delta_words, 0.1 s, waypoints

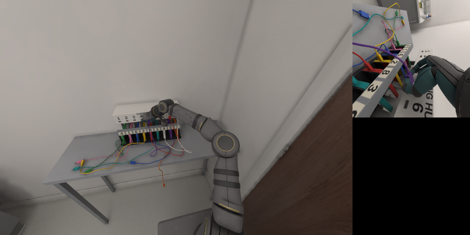R -173 452 579, -12 83 55, -99 -5 -13, 6, tips 17 25 91, 16 49 91, 6 38 52. Base. Camera 1482, 0 59 81, 100 0 0

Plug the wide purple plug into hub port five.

R right 1 away 1 tipaway 0 close 6t499507497i501492495m500499501 B500501500
